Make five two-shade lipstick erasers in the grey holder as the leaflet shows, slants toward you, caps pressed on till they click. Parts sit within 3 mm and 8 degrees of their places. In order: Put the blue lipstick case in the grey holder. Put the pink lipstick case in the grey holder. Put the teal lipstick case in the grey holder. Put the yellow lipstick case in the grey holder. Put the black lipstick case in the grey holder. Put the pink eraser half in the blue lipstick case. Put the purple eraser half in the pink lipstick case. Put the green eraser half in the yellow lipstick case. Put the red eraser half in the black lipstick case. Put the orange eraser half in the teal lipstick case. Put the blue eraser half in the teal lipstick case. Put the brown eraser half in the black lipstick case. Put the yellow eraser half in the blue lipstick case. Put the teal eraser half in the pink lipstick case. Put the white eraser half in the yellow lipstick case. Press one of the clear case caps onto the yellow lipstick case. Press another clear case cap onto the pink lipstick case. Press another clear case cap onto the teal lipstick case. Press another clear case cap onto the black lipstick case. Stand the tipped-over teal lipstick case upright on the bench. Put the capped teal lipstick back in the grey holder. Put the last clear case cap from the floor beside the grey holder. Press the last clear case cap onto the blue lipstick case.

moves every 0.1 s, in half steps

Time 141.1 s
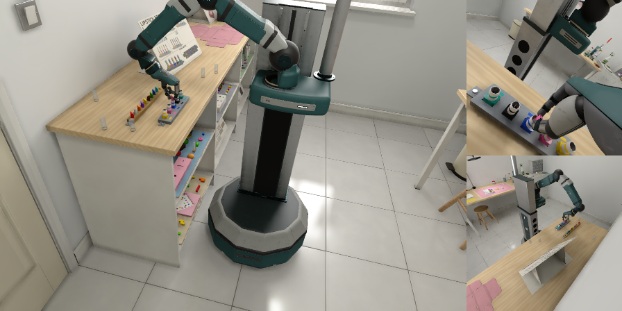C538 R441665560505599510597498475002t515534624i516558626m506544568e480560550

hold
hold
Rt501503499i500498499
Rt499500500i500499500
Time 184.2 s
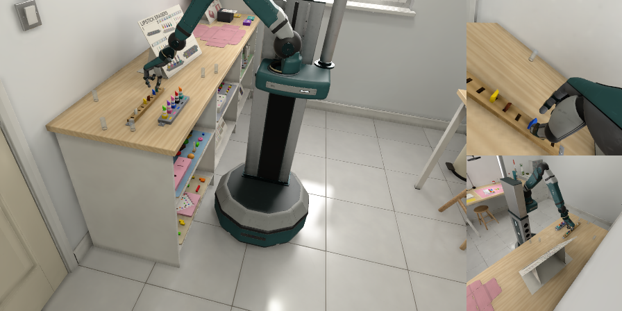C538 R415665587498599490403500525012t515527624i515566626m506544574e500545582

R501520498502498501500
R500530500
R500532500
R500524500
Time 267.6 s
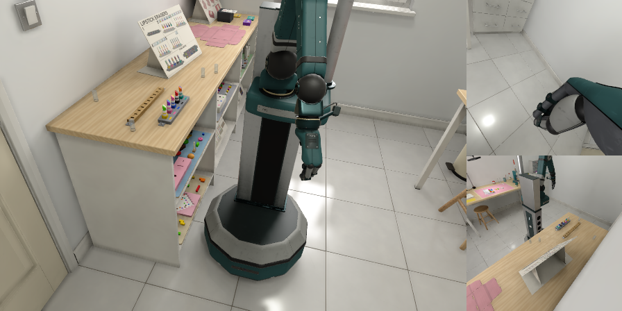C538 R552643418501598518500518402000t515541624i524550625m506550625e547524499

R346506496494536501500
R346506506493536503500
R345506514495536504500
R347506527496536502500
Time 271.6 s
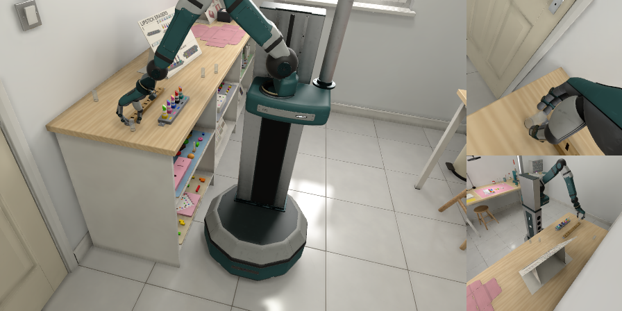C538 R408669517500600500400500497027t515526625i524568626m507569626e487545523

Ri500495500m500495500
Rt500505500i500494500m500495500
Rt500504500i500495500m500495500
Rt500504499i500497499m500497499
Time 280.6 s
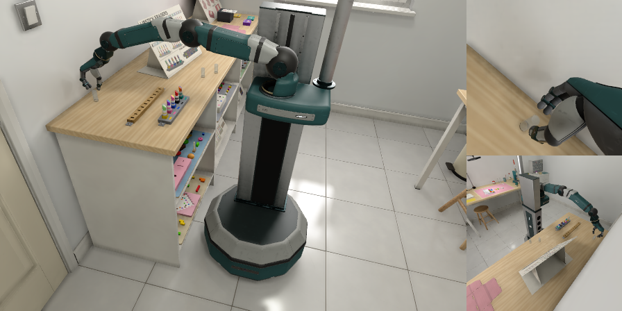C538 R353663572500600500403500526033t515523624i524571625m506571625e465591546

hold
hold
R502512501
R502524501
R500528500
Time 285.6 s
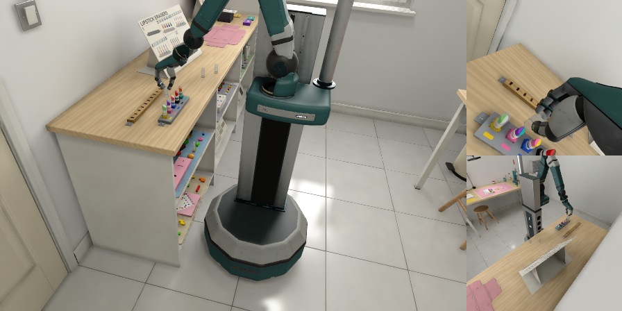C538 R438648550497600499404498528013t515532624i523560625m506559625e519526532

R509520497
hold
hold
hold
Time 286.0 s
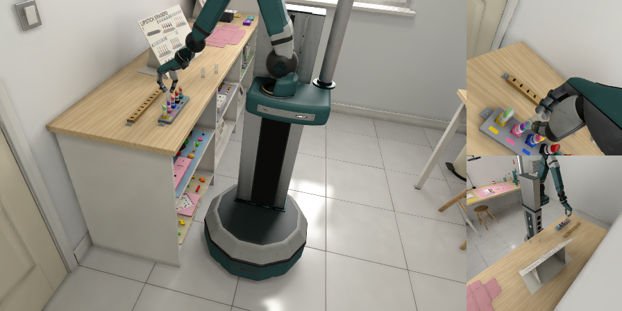C538 R439650550498600499404499528013t515532624i523560625m506559625e518526533

hold
hold
hold
R499500502
hold
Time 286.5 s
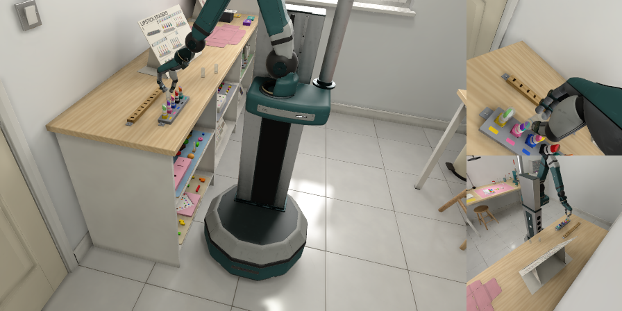C538 R439650550498600499404499528013t515532624i523560625m506559625e517526533

Rt500512497
hold
hold
R498500499502498501500
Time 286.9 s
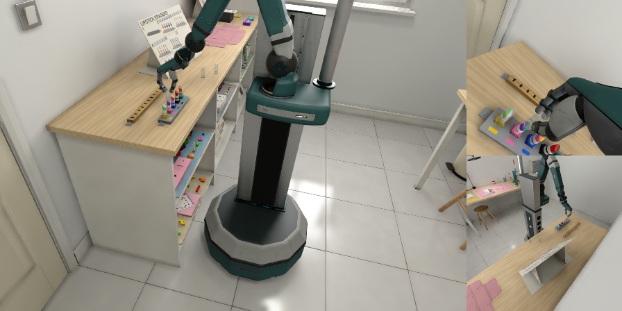C538 R439650550498600499404499528013t515532624i523560625m506559625e517526533

R498502499t500511497i500495498m500495497
R501508498t500509497
R501514498m500496498
R500520500i499496499
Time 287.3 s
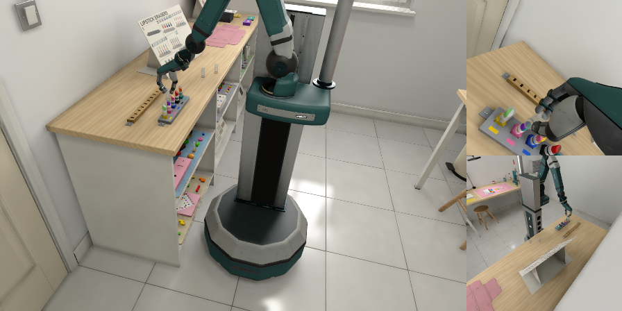C538 R439652550498600499404498528013t514531624i524559625m506559625e516527533

R500524500t500512497i499495499m500494498
R500524500t501515496i498493498m500493497
R500522500t501518494i498491497m500491496
R500520500t502522492i498489496m500489495
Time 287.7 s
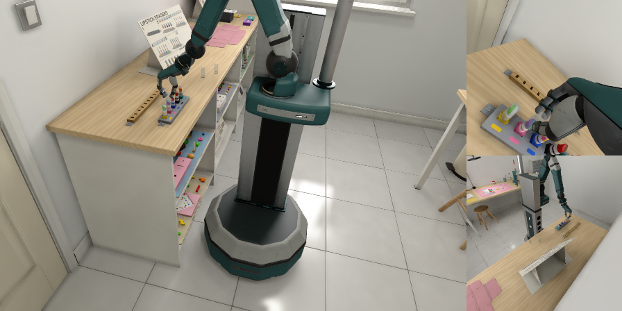C538 R439657550498600499404498528012t514532624i524560625m506560625e512529534

R500522500t502523491i498488495m500488494
R500524500t503524491i498486495m499486494
R500522500m499486494
R500518500
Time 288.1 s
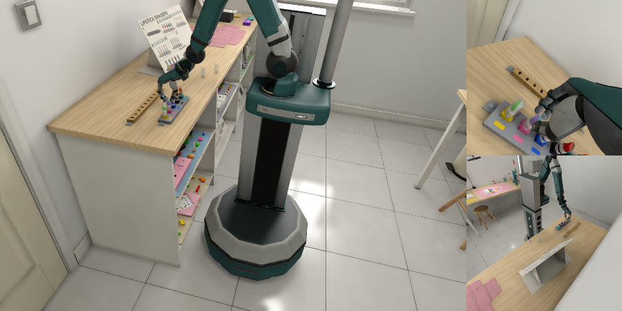C538 R438661550498600499404498528011t514532624i525559625m506559625e507531535

R500514500
R500512500
R500516500501498498500t504529488i496487495m499486493
R500520500t505532486i496485494m499484492
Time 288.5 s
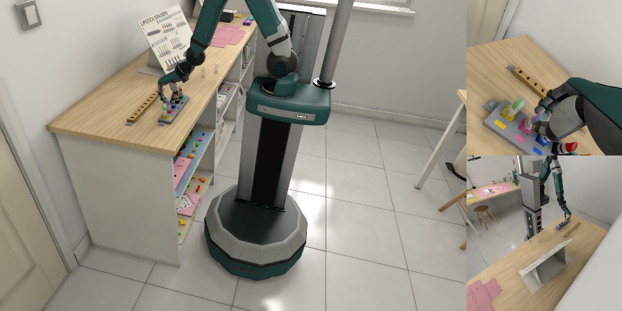C538 R438663550498600500404498527011t514532624i524558625m506559625e505532536

R501522498t506535483i496483492m499483491
R503522499t506535483
hold
Rt506533484m504486493
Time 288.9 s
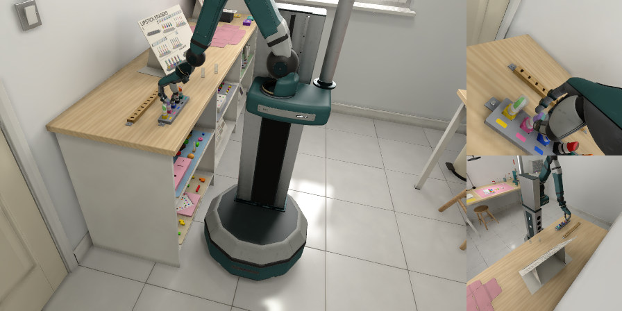C538 R439664550498600500404498527007t514535623i524560625m501555623e505532536

hold
Rt504525490i497485495m504490495
R499514497t499509497i498494498m499496498
R498512496t497499500i499500500m497500500
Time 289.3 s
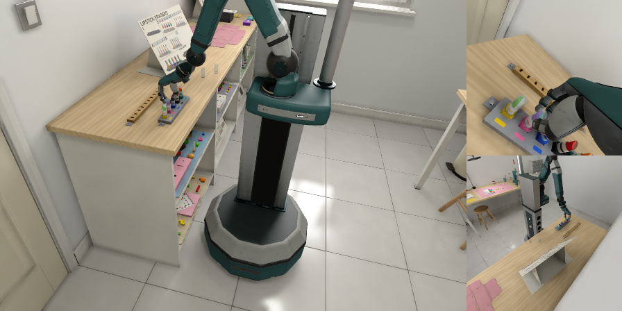C538 R439664550498600500404498527009t516535623i525562626m504556624e505532536

R498506496t498497500i499501500m496502500
R500500500t499496500i500505500m497504500
R500484500t500491501i500509500m499512501
R500468500t501490501i500509500m502514501
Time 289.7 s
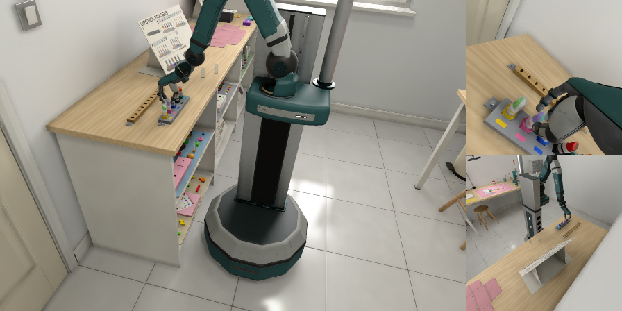C538 R438663550499600500404499527019t514529623i524566625m500561624e506532536

R501460498t501493501i500505500m504510501
R500464500t501498501i500501500m505504501
R500478500
Rm503500500
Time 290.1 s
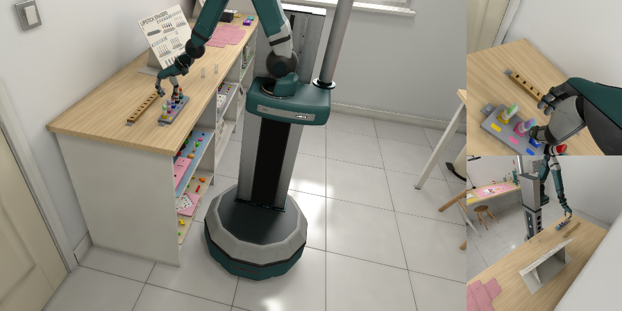C538 R438656550498600500404498527033t515523624i524571625m504571625e512528534

hold
hold
B498500500
B491500500
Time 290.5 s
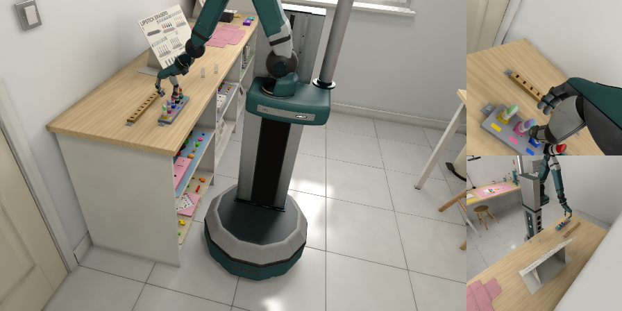C538 R439656550498600500404499527032t515523625i524571625m507570625e513528534

B481500500
B470500500
B460500499
B452500500
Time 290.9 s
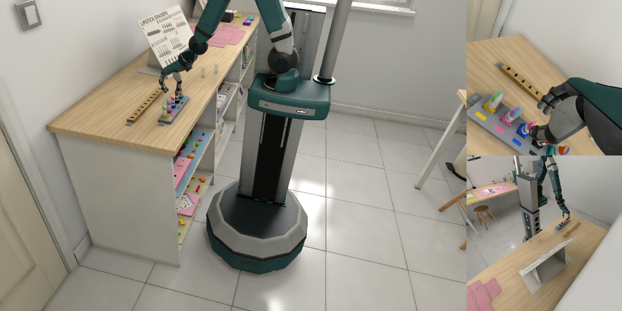C538 R441656559498600500404498527032t515523625i524571625m507570625e515528545

B445500500
B439500500
B434500500
B431500500
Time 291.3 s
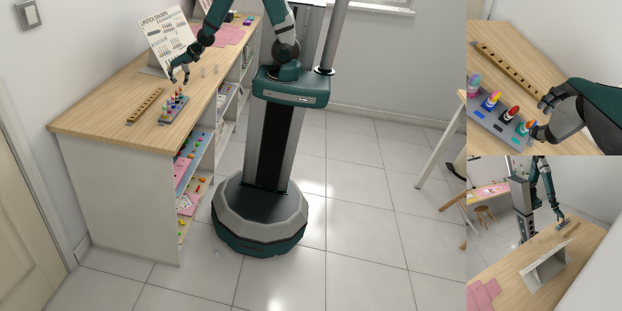C538 R448656586498600500404498527032t515523625i524571625m507570625e521528570

B430500500
B430500500
B433500500
B436500500
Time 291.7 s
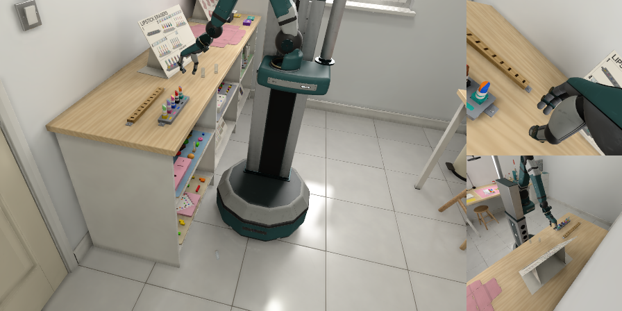C538 R455656614498600500404498527032t515523625i524571625m507570625e529528598

B440500500
B447500500
B455500500
B464500500
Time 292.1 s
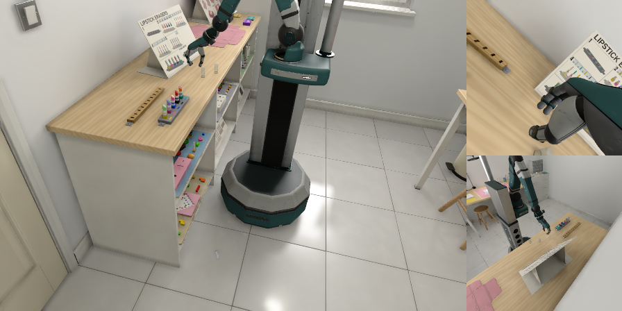C538 R460656637498600500404499527032t515523625i524571625m507570625e534528621

B473500500
B484500500
hold
hold
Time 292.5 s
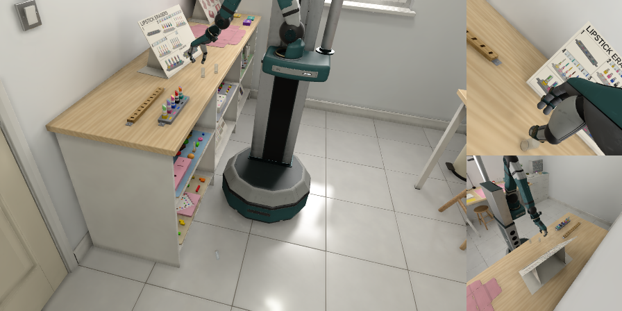C538 R462656644498600500404499527032t515523625i524571625m507570625e536528628

hold
hold
hold
hold
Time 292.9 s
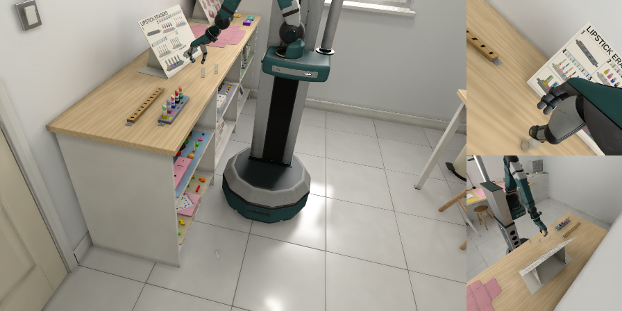C538 R462656644498600500404498527032t515523625i524571625m507570625e536528628

R513500513500504500500
R529498528500510500500
R551498547500516500500
R564496563501520498500
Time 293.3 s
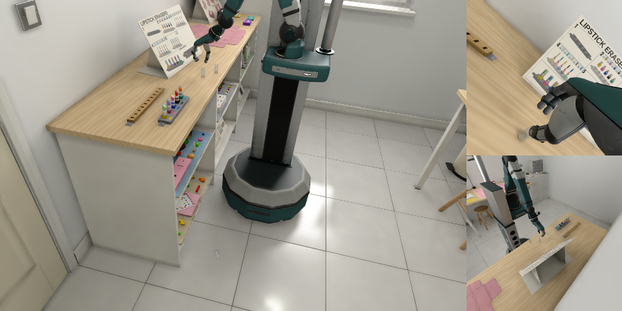C538 R468655649498600500406498533032t515523625i524571625m507570625e539527629

R572496573499524497500
R574500574499526497500
R563514565501522498500
R548530550501516498500
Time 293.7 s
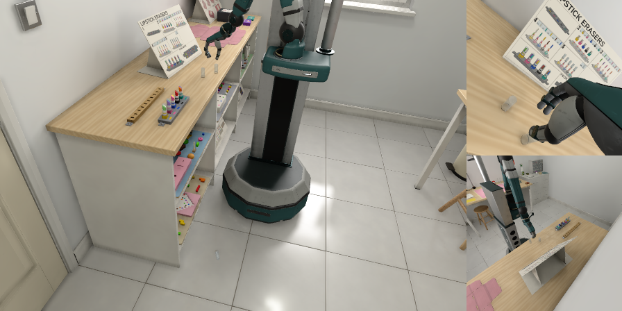C538 R482656663499600500413499549032t515523625i524571625m507570625e545526633

R528540530501510498500
R512540515
R504526505
hold
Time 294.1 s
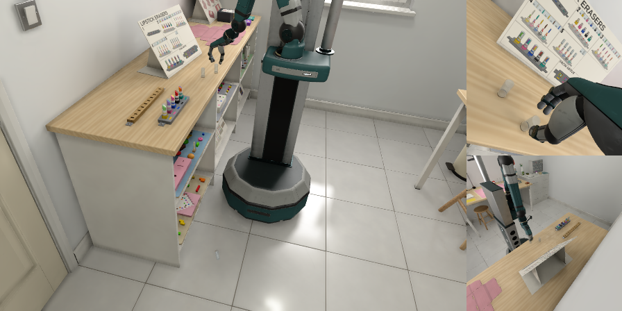C538 R485663667500600500415500552032t515523625i524571625m507570625e539529638

hold
hold
R501512503
R501524503
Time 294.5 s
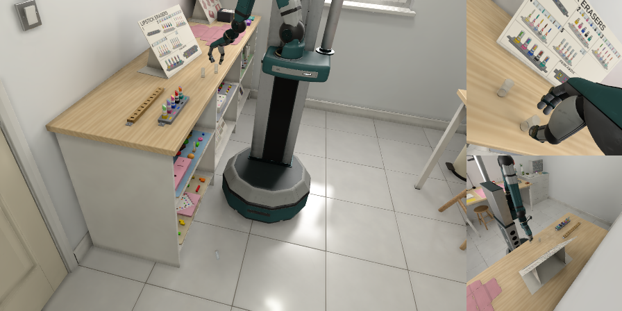C538 R485664667500600500415500552032t515523625i524571625m507570625e538529639

R499528502
R500524500
R500516500
hold
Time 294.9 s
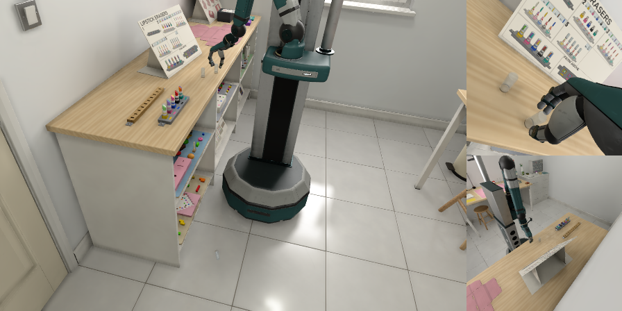C538 R485669667500600500415500552032t515523625i524571625m507570625e533532642

R500500500
Rt500506500i500494500m500494500
Ri500490500m500490500
Rt500506500i500495500m500495500
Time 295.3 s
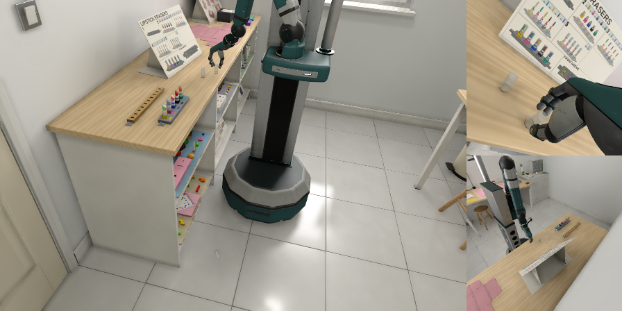C538 R485669667500600500415500552027t515526625i524568625m507568625e533532642

Rt500506500i500494500m500495500
Rt500503499i499499500m500499500
Rt501508498i499495499m500496499
Rt501513496i499494498m499493498
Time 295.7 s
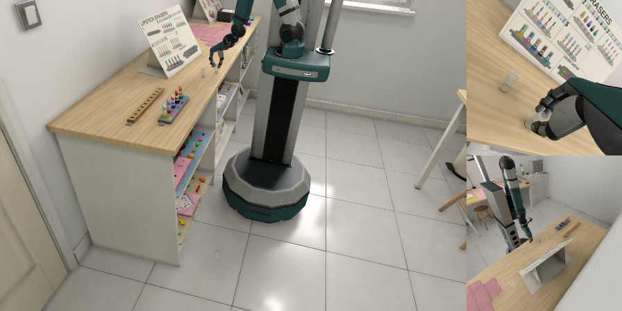C538 R485669667500600500415500552016t515531624i524562626m507562625e533532642

Rt501515496i499493498m499492497
R500496500t501515496i499492498m499492497
R500480500t501514496
R500458500t501512496i499493498m500493497
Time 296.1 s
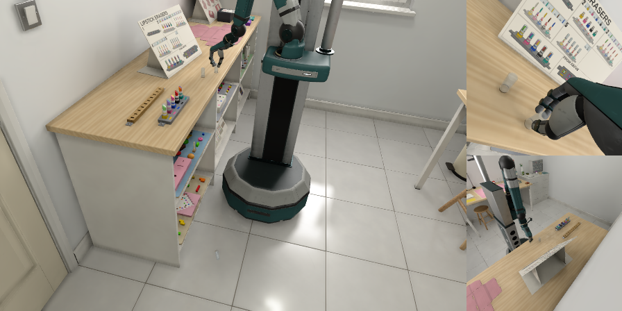C538 R485668667500600500415500552012t515533624i524561625m506561625e535531641

R500428500t500509497i499495498m500495498
R501410498t500506498i499496499m500496498
R501420498t500505499i499497499m500497499
R500442500
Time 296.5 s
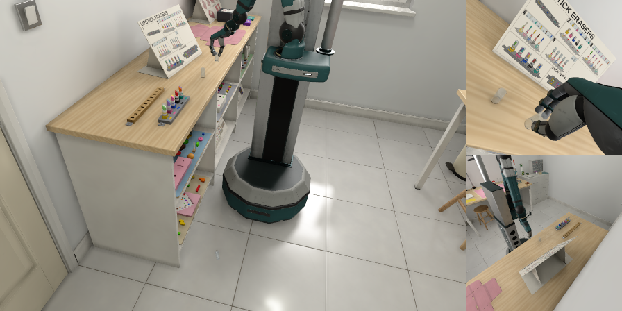C538 R486652667500600500415499552014t515532624i524561625m506561625e551524631

R499470502t500506498
hold
Rt500506498i500498499
R500500500t500507498i500497499
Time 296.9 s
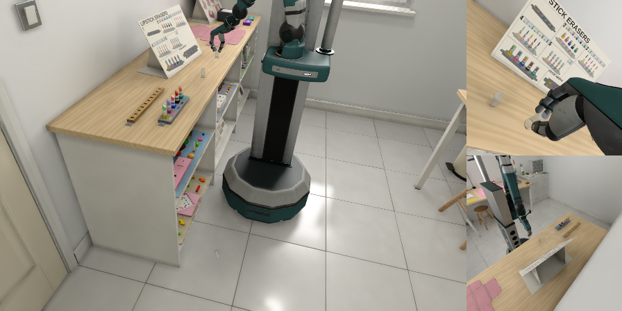C538 R485648667500600500415500553014t515532624i524561625m506561625e554523629

R499500497t500510498i499495499m500495498
R492500483500494500500t501512497m500494498
R482500465500488500500i499494498m500493497
R473498439500480500500t501510497i499495498m500494498
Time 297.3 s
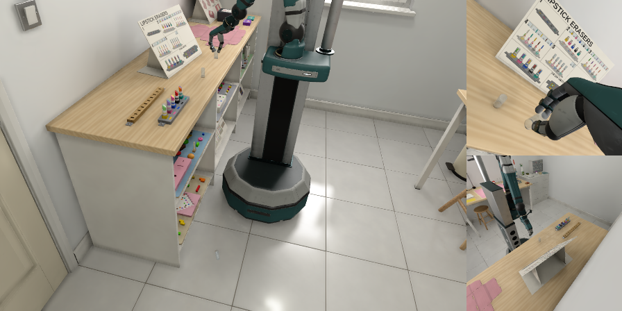C538 R484648665500600500413500550013t515533624i524561626m506561625e554523628

R462498418500474500500t500508498i499496499m500495498
R456498405500470500500t500506498i499497499m500496498
R453500400499470502500
R454500399499470502500t500505499i500497499m500496499
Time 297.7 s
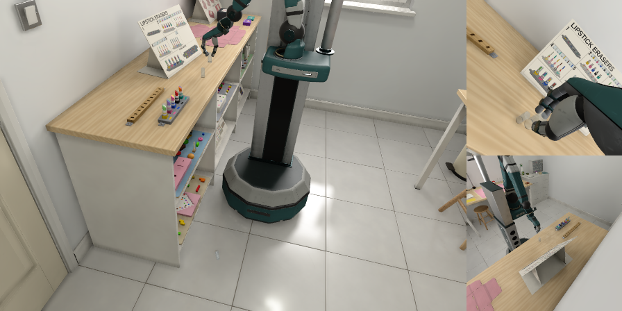C538 R477647649500600501405500533014t515532624i524560625m506561625e552523625

R455498397500470500500
R453498396500470500500t501509498i499497499m500495498
R453498396499472502500t501509498i499497499m500496498
R454500394497472501500t500507498i499498499
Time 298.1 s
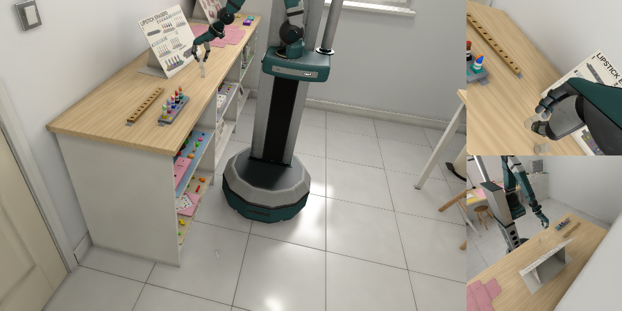C538 R466647626500600501400500509014t515532625i524560625m506561625e547524621

R454498394499474502500t500505499m500497499
R456498395499474502500i500498500
R456498395499476502500
R456500395499476502500t500506498
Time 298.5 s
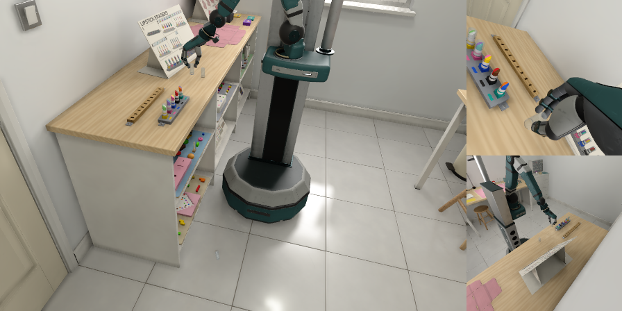C538 R457647606499600501401499490014t515531625i524561626m506561625e541526616

R457500396499478502500t500505499
R460502403498480499500t500504499m500497499
R466504416500484500500t500503499i499499499m500498499
R479514444499490502500t500503499
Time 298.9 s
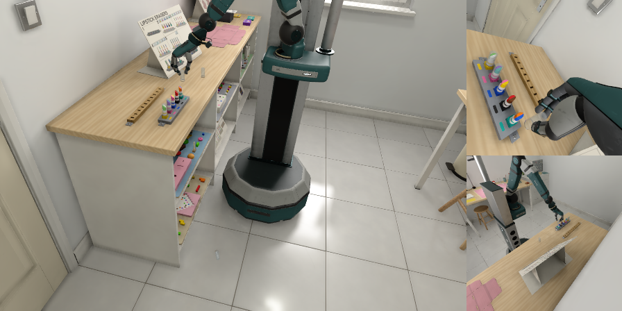C538 R449647589499600501403500477014t515531625i524560626m506561625e533529610

R491522470t500502499
R496516488t501505499
R499506494t501509498i500497500m500496499
R502500497500500500500t501513497i500495499m500494498
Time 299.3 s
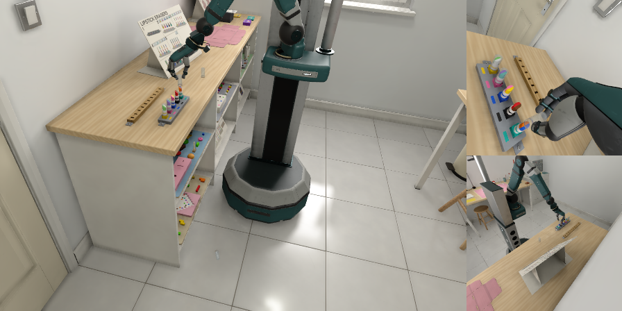C538 R447650583499600501403499474014t515532624i524561625m506561625e530531608

R501500498t501513496i499494498m500493497
Rt500509497i499495498m499494497
R500502500502498501500t500506498i499497499m499495498
R501504498m500496498
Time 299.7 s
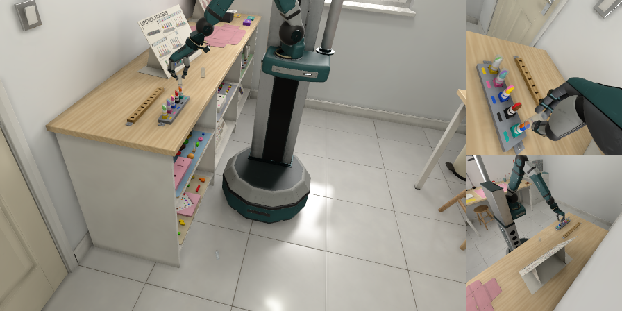C538 R447650583499600501404499473013t515532624i524560625m506561625e530531608

R501508498501498498500t501508498
R500514500t501510498i499496499m500495498
R500518500
R502522501
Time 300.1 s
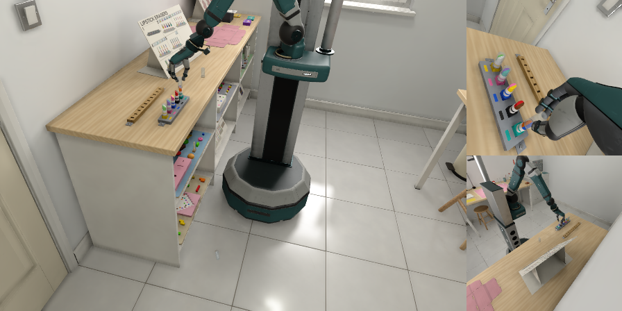C538 R447653583499600502404500473013t515532624i524561625m506561625e528532608

R502524501t500508498
R500522500t500511497i499494499m500494498
R500522500t502522492i498489496m499488495
R500522500t504534484i497483493m499483491
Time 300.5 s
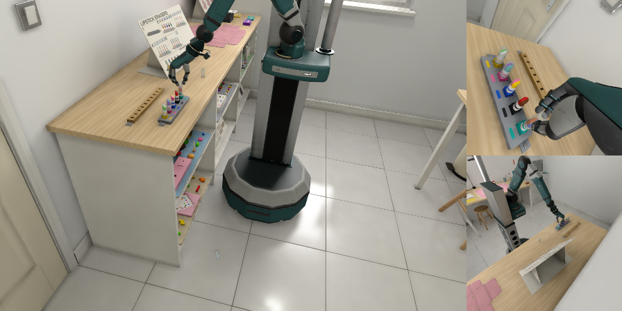C538 R447658583499600502404500473012t515533624i524560626m506561625e525535607

R500522500t505536482i497482492m499482490
R500522500t504536482i497482492m499481490
R500518500
R500514500
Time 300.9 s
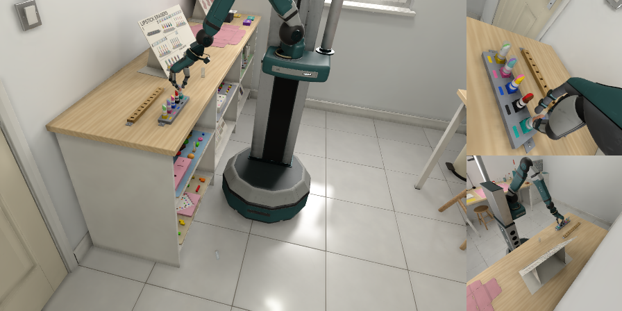C538 R447663583499600502404500473007t515536623i525559625m500558624e522537606

R500514500t504532484i496482492
R500516500
R499520502500500500500
R499524502
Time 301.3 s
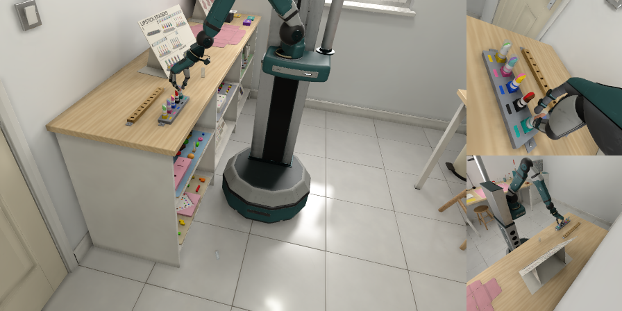C538 R447663583498600501404499473006t516537623i526557624m500558624e521537606

R500522500t504533483i495484493m505485493
hold
hold
R499518497t502527488i495486495m503486494
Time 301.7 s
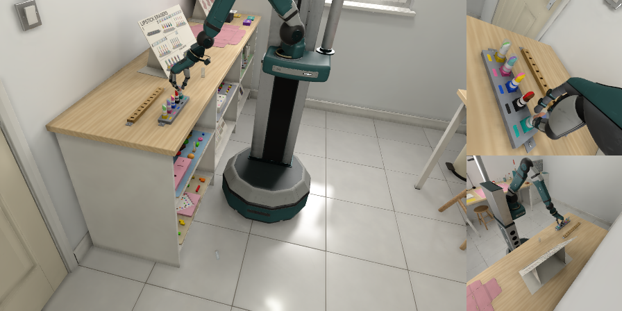C538 R447663583498600501404498473006t517537623i526559625m502559624e521538606

R499514497t500510497i498494498m501494498
R499510497t499499500i500500499m499500499
R499504497t500497500i500502499m499502499
R501486498t500496500i500504500m498504500
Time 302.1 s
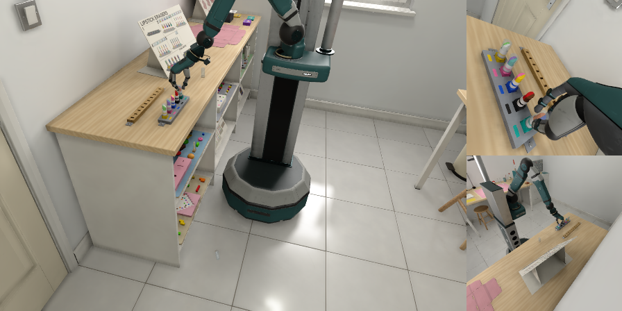C538 R447663583498600501404499473010t517535623i526560625m501560624e521537606

R502466504t499489501i500511501m501512501
R511456531500506500500t499489501i500511501m503513501
R519458562500514500500i497510500m504513500
R526474586500520500500t499497500m505507500
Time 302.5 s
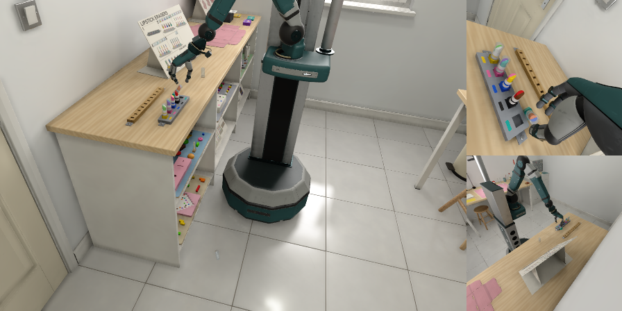C538 R449656589499600501403499477033t516524624i526572625m503574625e528532610

R530492598500522500500i498500500m503498500
R531500603501524498500i500497500m502495500
R531500606501526498500i500497500
R531500606501526498500
